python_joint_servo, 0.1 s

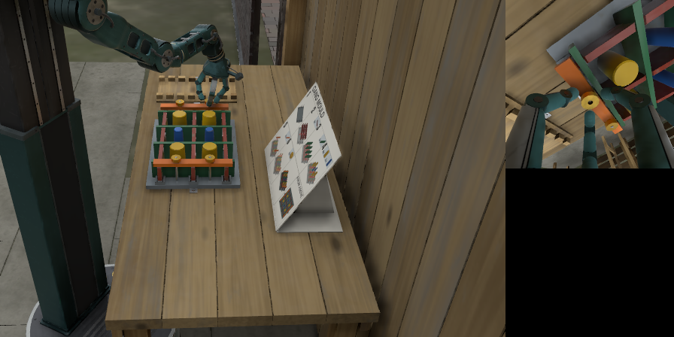R joints -85 45 47 -13 -69 -151, 133 538 110, -12 -21 -97, -52 -82 24, 41, tips 0 -29 153, 25 14 152, -25 14 152. Torso joints 758. Base. Camera 973 -993 1054, -32 75 -58, 90 42 5
arm.servo_j([-1.486, 0.786, 0.824, -0.224, -1.209, -2.629])
arm.gripper.move(0.041)
arm.move_thumb(0.000, -0.029, 0.153)
arm.move_index(0.025, 0.014, 0.152)
arm.move_middle(-0.025, 0.014, 0.152)
torso.move(0.758)
base.move(0.000, 0.000, 0.000)

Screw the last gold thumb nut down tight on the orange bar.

arm.servo_j([-1.484, 0.781, 0.833, -0.229, -1.218, -2.595])
arm.gripper.move(0.024)
arm.move_thumb(0.000, -0.018, 0.153)
arm.move_index(0.016, 0.009, 0.152)
arm.move_middle(-0.016, 0.009, 0.152)
